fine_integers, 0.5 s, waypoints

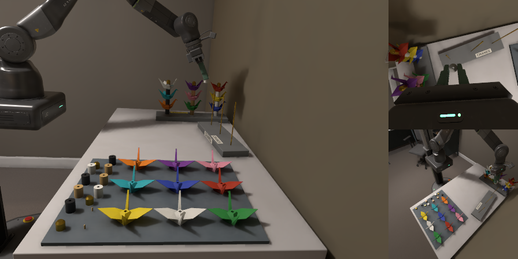R 743 139 244, 42 -5 -91, -12 -99 0, 20. Base. Camera 598 -1026 381, 9 95 -31, 99 -7 7
74250,13930,24383,30329,-1764,6762,1957,0,0,0

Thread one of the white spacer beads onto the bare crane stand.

75391,15168,24049,30416,-1651,6741,0,-13,-14,0
